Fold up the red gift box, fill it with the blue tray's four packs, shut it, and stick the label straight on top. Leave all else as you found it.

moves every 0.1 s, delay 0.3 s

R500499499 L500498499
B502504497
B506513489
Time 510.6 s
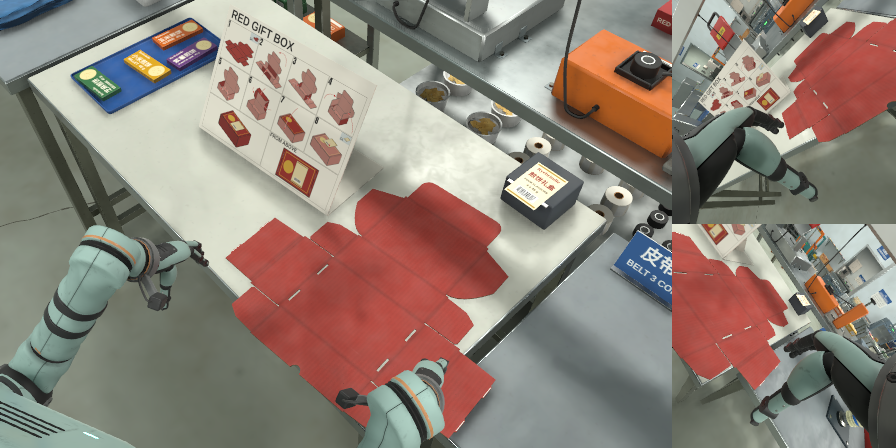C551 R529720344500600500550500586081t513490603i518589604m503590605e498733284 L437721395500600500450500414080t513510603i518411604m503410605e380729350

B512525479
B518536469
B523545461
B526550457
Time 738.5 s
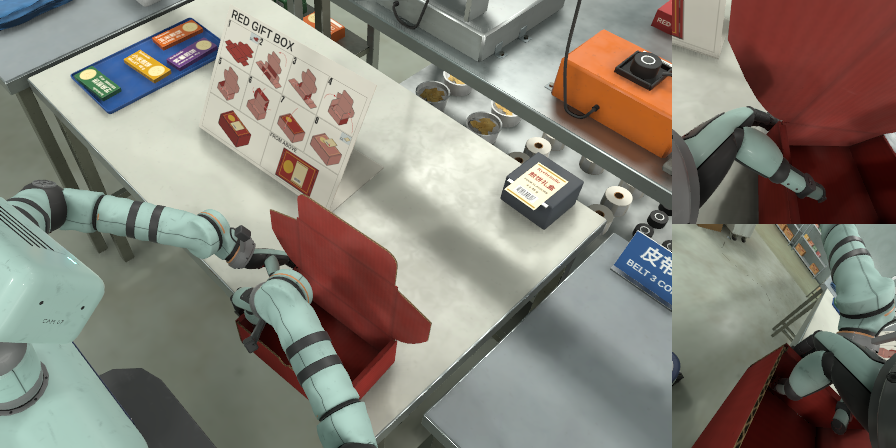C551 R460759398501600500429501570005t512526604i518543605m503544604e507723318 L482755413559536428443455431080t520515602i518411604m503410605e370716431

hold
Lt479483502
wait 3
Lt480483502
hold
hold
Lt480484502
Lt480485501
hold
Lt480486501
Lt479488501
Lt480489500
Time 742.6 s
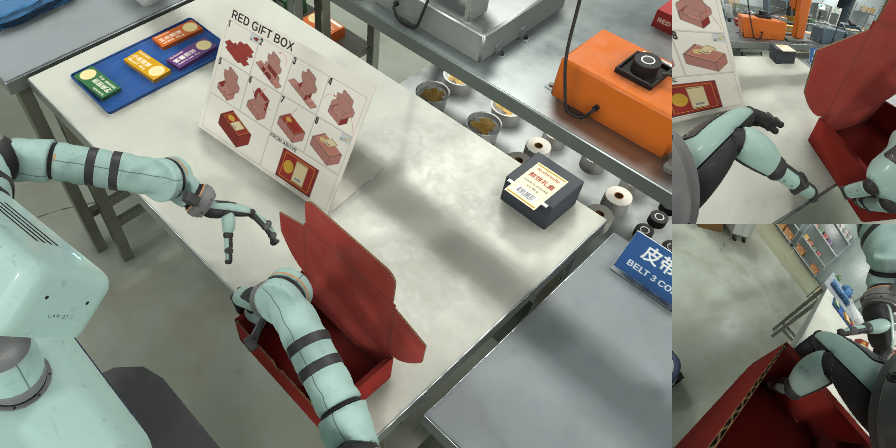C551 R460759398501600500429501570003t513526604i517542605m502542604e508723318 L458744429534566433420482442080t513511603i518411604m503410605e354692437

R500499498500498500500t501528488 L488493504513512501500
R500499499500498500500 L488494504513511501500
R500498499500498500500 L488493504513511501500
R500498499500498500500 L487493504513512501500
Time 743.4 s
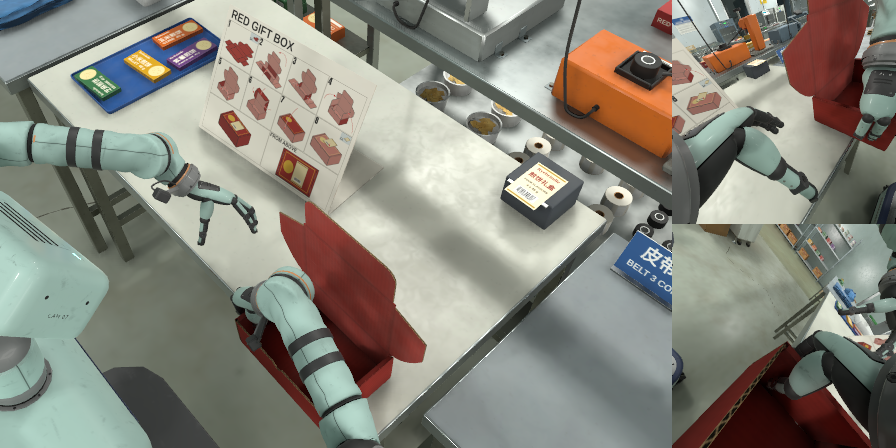C551 R460759398500600499426501567003t513526604i517542605m502542604e508722318 L447740435512589456405498470080t513511603i518411604m503410605e349684436

R500498498500497500500t500527488 L488493504513512501500
L487494504513512501500
R500499499500498500500 L487494504513511501500
R500499499500497500500 L487494503513511501500
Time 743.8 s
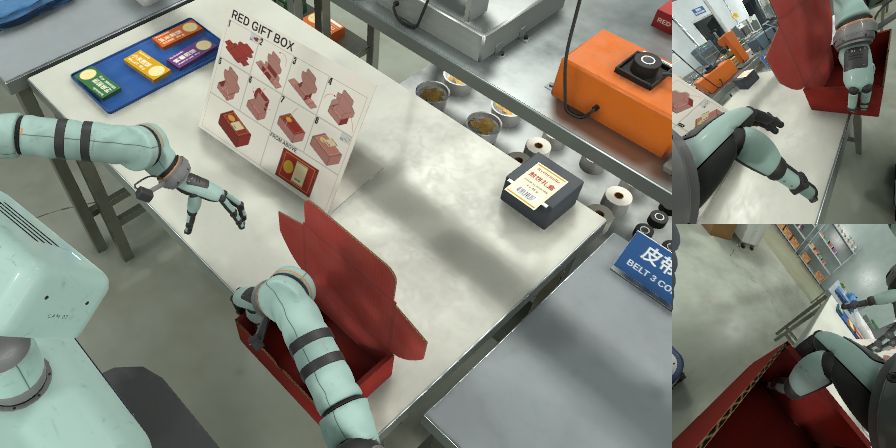C551 R460759398500600500424500565003t513526604i517543605m502541604e508722318 L441737438505596474401501488080t513511603i518411604m503410605e346679435

L487494503512511501500
L492495502508507500500
hold
Rt499527488
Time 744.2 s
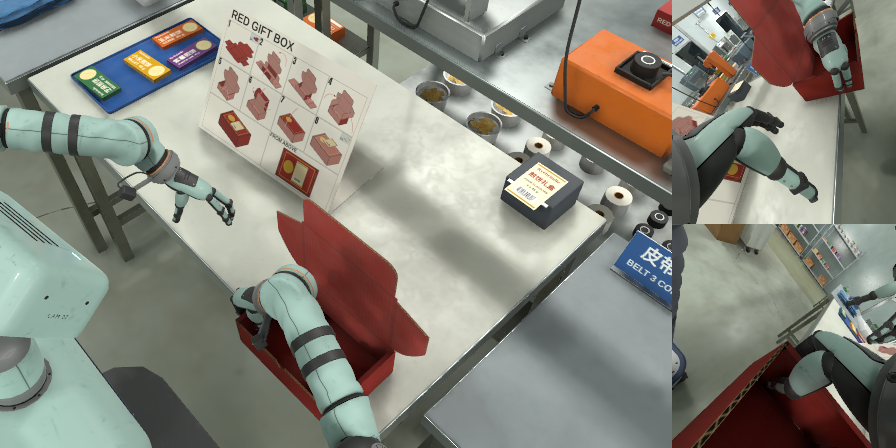C551 R460759398500600500422500562003t513526604i517543605m502541604e508722319 L435736441500600493400501506080t513511603i518411604m503410605e342674434

hold
hold
hold
L499498498
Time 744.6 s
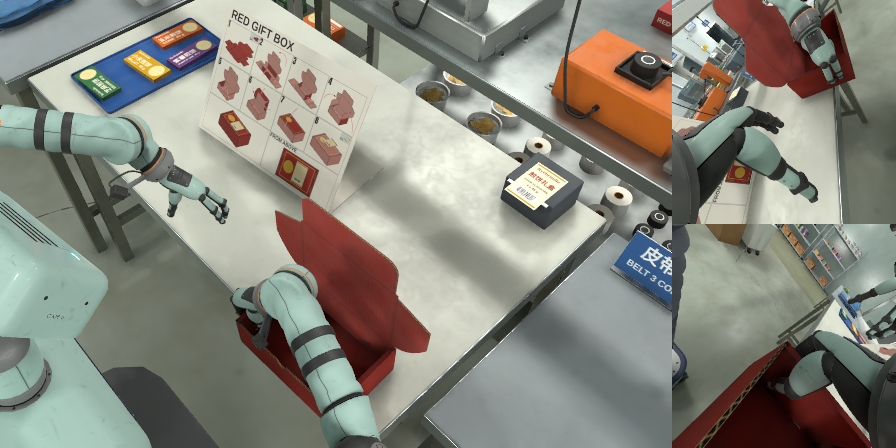C551 R460759398500600500421500562003t513526604i517543605m502541604e508722319 L433735442500600500401500512080t513511603i518411604m503410605e341672433

hold
L499498498
hold
Rt498527488
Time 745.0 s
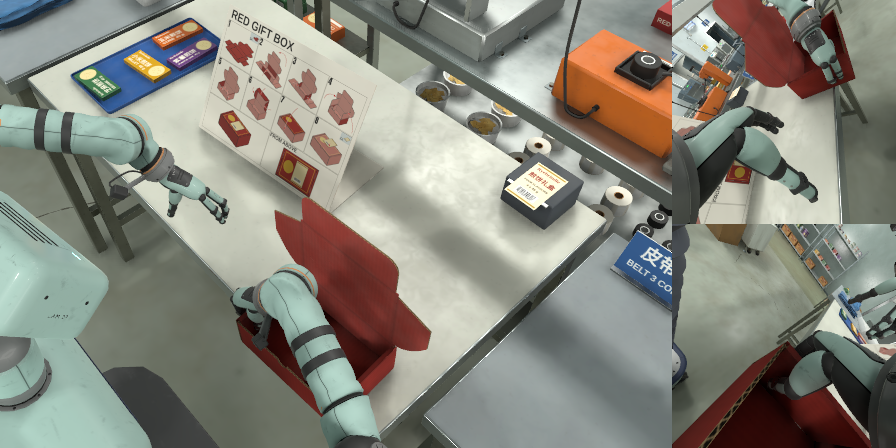C551 R460759398500600500421500562003t513526604i517543605m502542604e508722319 L433735442500600500401500512080t513511603i518411604m503410605e341671433

hold
B500502500
B501507500
B502515500
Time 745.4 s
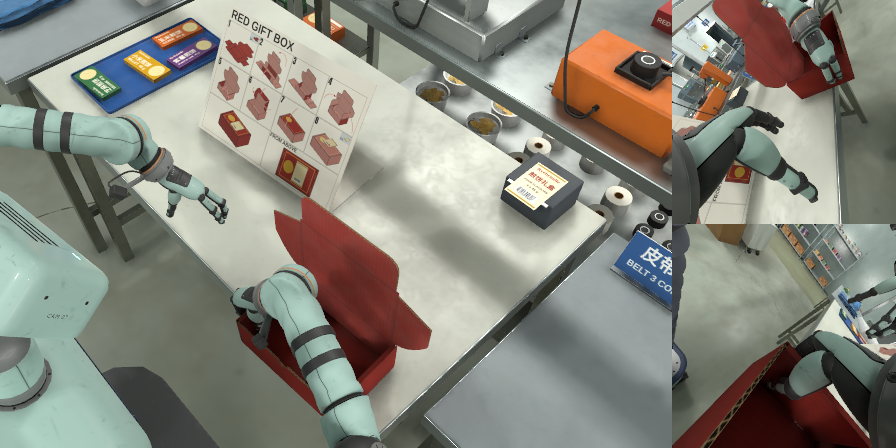C551 R460759398500600500421500562003t512526604i517543605m502542604e508722319 L433735442500600500401500512080t513511603i518411604m503410605e341671433

B503523500
B504530500
B506537500
B507544500
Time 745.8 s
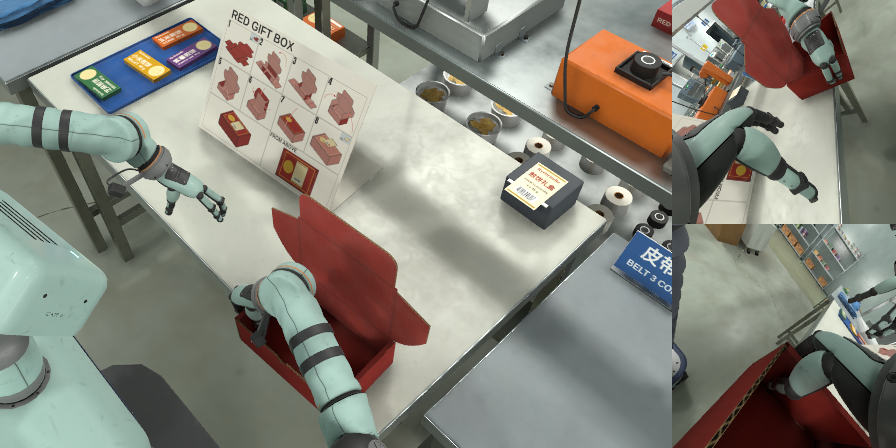C551 R459759400500600500421500562003t512526604i517543605m502542604e506722322 L431734443500600500401500512080t513511603i518411604m503410605e339671435

B507550500
B507554500
B508559500
B509563500
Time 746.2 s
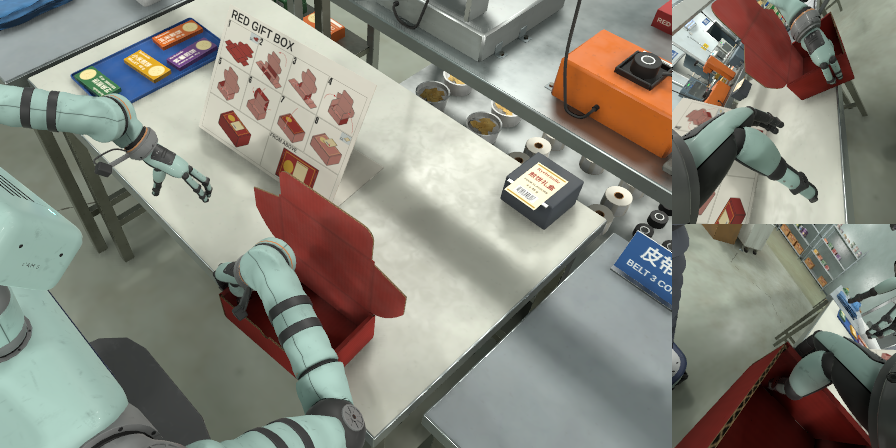C551 R449759414500600500421500562003t512526604i517542605m502542604e497722335 L422735457500600500401500512080t513511603i518411604m503410605e330671449

B510566500
B510568500
B510569500
B510569500
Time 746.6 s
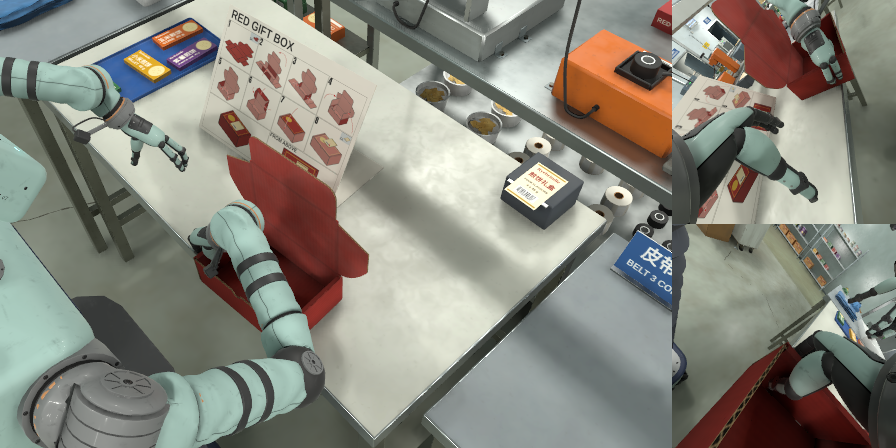C551 R434759435500600500421500562003t512526604i517542605m502542604e482722356 L407735478500600500401500512080t513511603i518411604m503410605e315671470

B509569500
B509568499
B509565499
Rt498527488i499486493m503489493 B509562500
